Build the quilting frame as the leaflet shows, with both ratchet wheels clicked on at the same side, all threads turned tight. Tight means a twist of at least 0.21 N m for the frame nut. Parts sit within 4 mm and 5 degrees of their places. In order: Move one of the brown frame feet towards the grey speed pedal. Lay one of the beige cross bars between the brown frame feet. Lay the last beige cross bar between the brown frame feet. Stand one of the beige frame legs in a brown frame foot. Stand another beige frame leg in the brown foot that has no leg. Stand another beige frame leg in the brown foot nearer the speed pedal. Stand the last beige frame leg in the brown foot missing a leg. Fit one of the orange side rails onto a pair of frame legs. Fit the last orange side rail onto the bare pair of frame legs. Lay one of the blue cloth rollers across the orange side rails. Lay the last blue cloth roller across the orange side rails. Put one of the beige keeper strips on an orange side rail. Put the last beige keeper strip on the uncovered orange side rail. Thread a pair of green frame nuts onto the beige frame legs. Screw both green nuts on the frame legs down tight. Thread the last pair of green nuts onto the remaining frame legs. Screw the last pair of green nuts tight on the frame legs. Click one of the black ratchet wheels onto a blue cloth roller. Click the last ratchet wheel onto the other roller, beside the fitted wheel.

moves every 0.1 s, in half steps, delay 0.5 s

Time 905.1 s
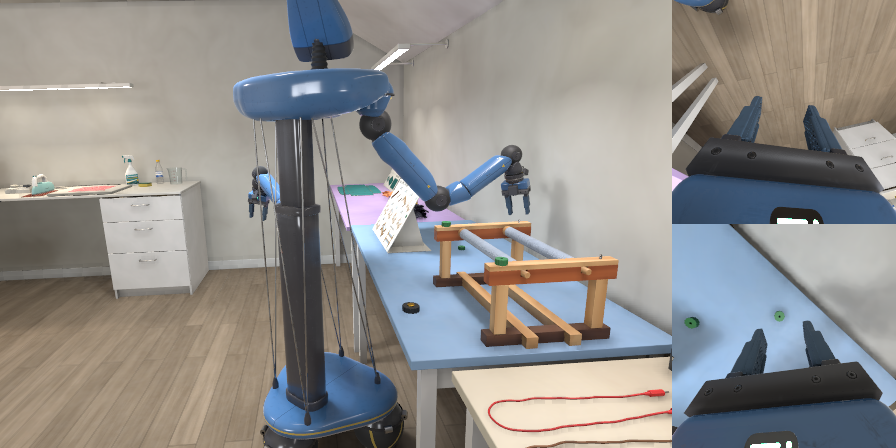C513 R676591659520598505579487441052e593570648 L399611776485598517405481526060e454591714

R504516499
R502504499
R500500500500500500500
hold
hold
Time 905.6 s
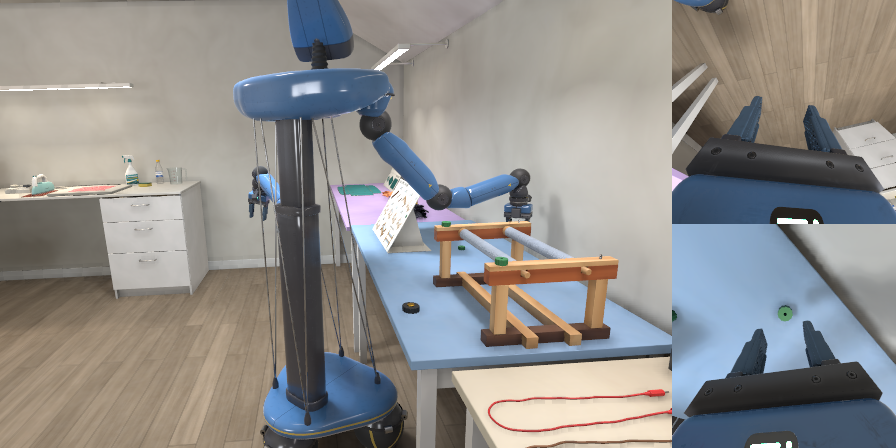C513 R675614657502600500583499444052e595568648 L399611776485597517405481526060e454591714

R502518499
R502538499
R500548500
R500550500
R500548500
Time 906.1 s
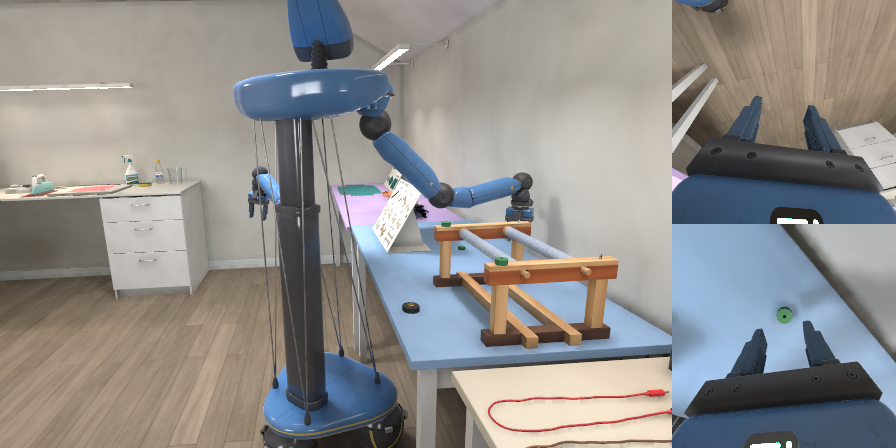C513 R675617657500600500583500444052e596567648 L399611776485598517405481526060e454591714

R500542500
R498532501
R498524501
R500514500
hold
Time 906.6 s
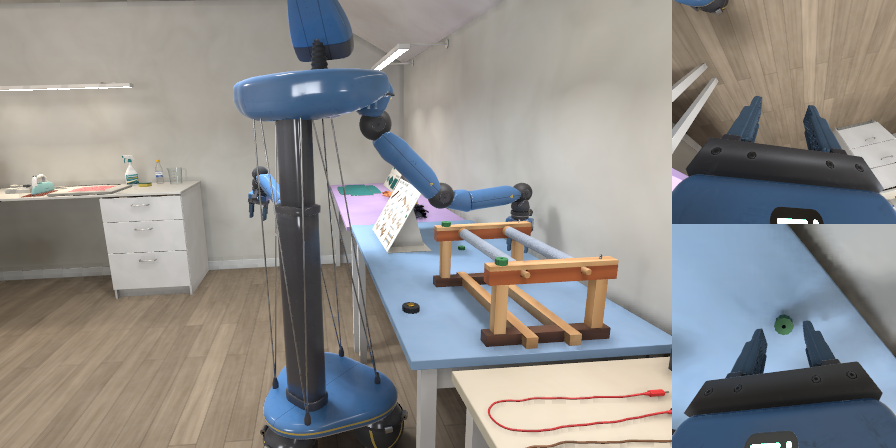C513 R676628657500600500583500444052e596567648 L399611776485598517405481526060e454591714

hold
R499498498500500500460
R499500498500500500460
R500500500500500500460
R500500500500500500460
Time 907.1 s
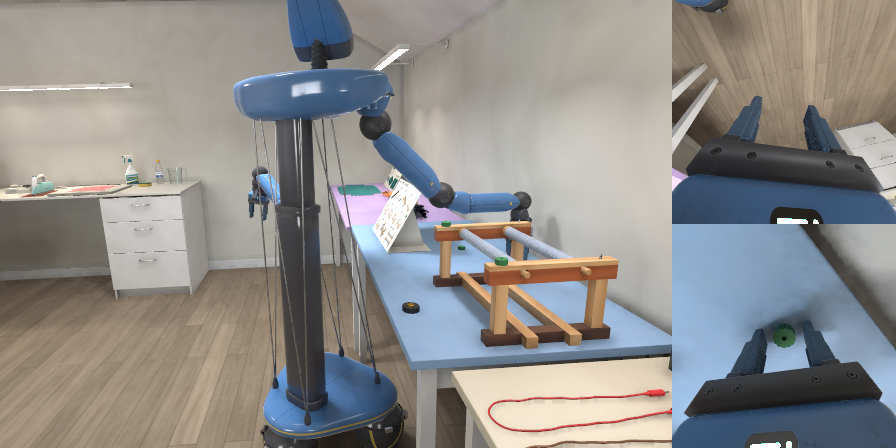C513 R676635657500600500583500444052e597567648 L399611776485598517405481526060e454591714

R500498500500500500466
hold
hold
hold
hold
hold
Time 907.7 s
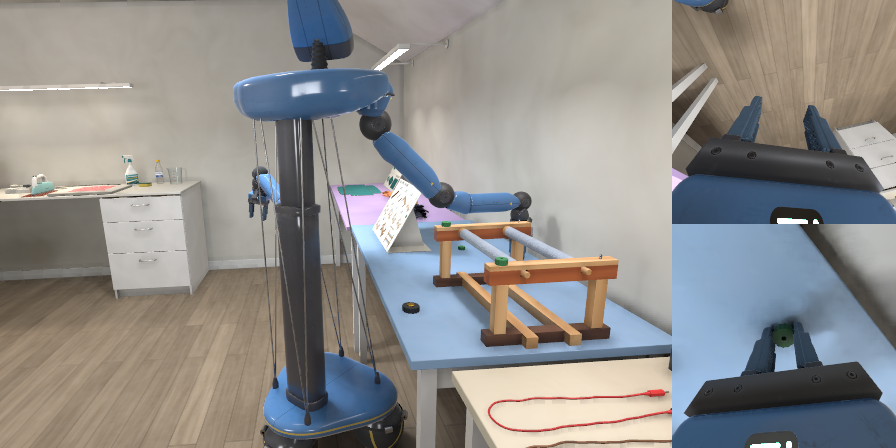C513 R676635657500600500583500444028e597566648 L399611776485598517405481526060e454591714

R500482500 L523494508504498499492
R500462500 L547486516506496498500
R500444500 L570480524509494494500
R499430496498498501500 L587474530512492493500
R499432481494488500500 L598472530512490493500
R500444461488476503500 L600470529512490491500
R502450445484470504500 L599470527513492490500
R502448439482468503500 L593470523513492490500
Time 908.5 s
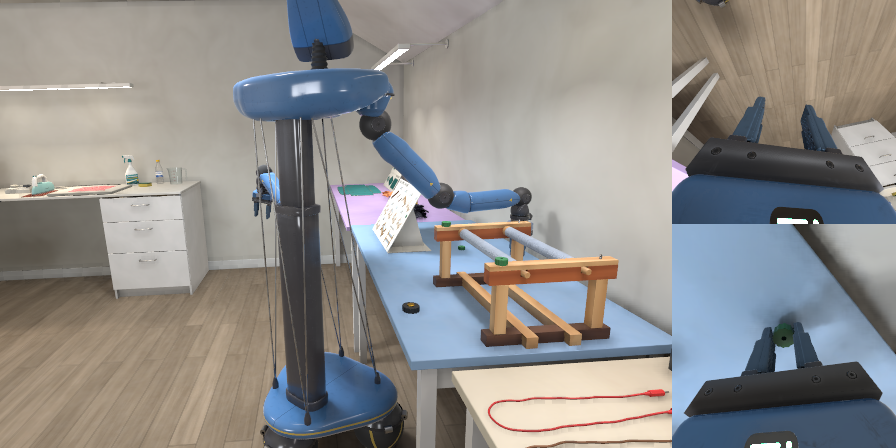C513 R676629657500600500583500444028e596567648 L406609779486597519404482523052e456591712

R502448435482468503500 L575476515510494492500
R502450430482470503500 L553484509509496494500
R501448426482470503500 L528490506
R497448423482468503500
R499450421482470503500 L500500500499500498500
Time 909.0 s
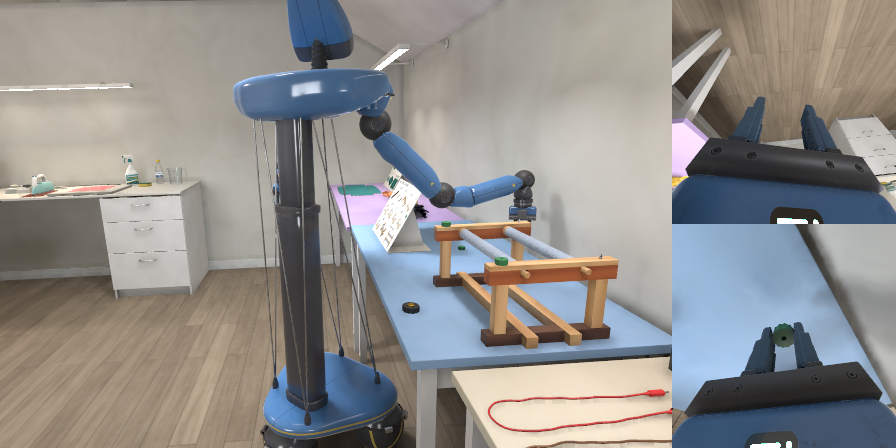C513 R676612647500600491592497460029e597566647 L432601787490595530402486513052e457590707

R499450421480470504500
R499448421480470504500
R495446422481470506500
R492444421481470506500
R488444421481470506500
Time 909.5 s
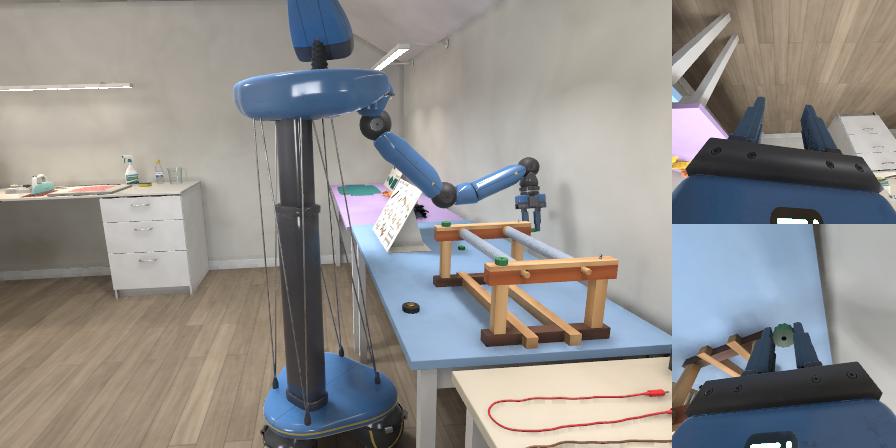C513 R676598627503597474599495490028e598566643 L442598789492594534401489509052e456590705

R481442421481468507500
R477440421481470507500
R473440422481470507500
R470438424482470509500
R465436423480470510500
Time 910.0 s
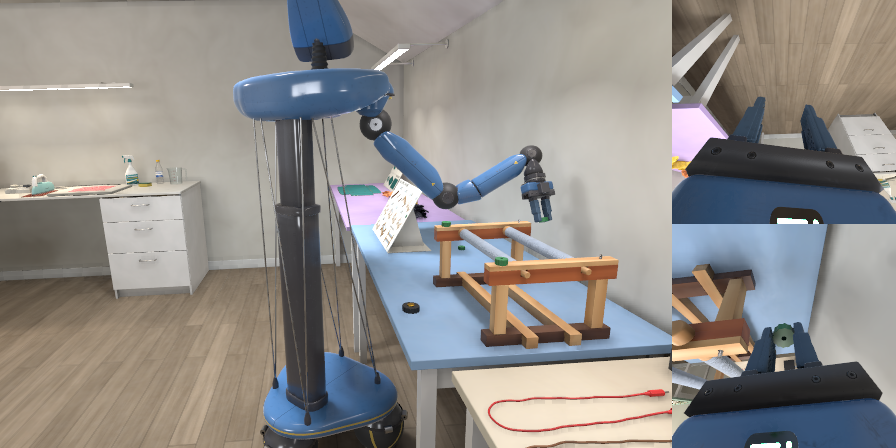C513 R675583605509591459598500520028e598565637 L442598789493594534401489509052e456590705

R461434425480472510500
R458434428481472512500
R458432428481472512500
R457432429481472512500
R455432432481472512500
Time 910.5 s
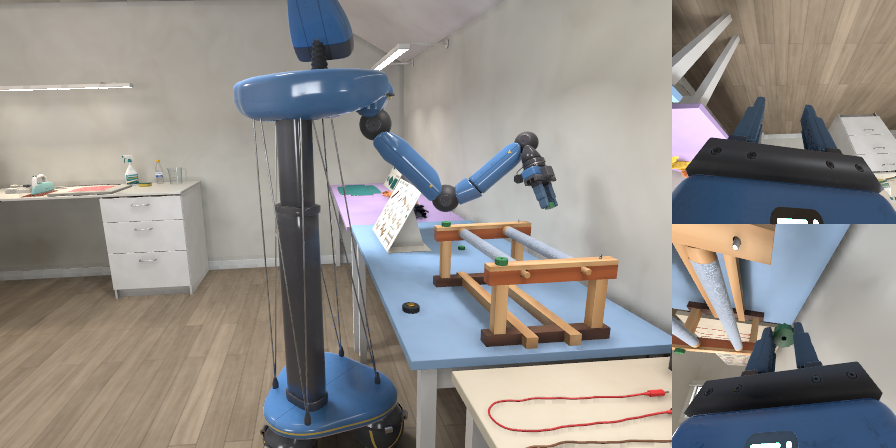C513 R667566584516583447588513547028e596566629 L442598789493594534401489509052e456590705

R454432434481472512500
R454430434479472513500
R455432436479472513500
R456432438479474513500
R456432438479474513500
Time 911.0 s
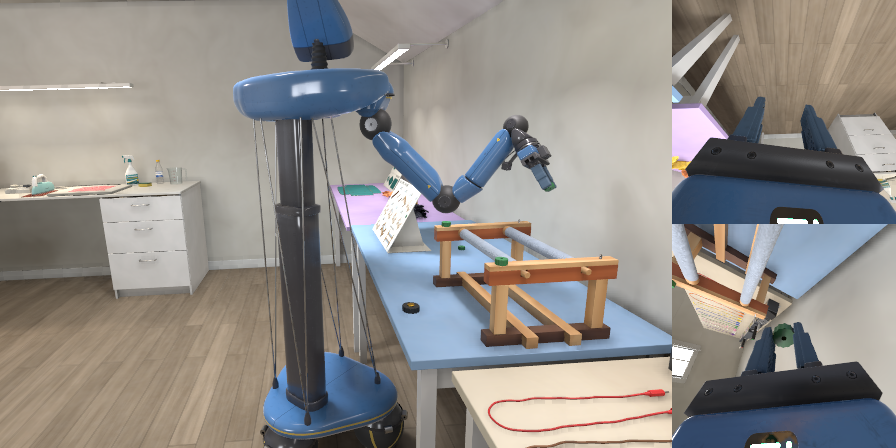C513 R656548564524575438570531565028e594565620 L442598789493594534401489509052e456590705

R457436440479474513500
R455436442477474512500
R454438445477474512500
R453438448477476512500
R454440449477476512500
